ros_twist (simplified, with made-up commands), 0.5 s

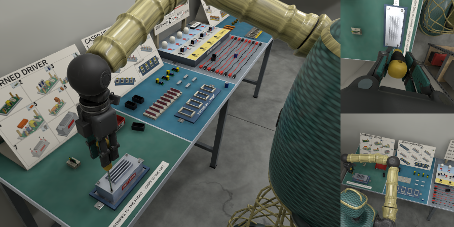R 566 312 213, -1 0 -100, -98 20 1, 31. Base. Camera 197 647 726, 37 -69 -62, -87 -49 3

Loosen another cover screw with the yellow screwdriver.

twist: {linear: {x: -0.002, y: 0.002, z: 0.000}, angular: {x: 0.00, y: -0.01, z: 1.94}}
gripper: {position: 0.025}
cmd_vel: {linear: {x: 0.000, y: 0.000}, angular: {z: 0.000}}
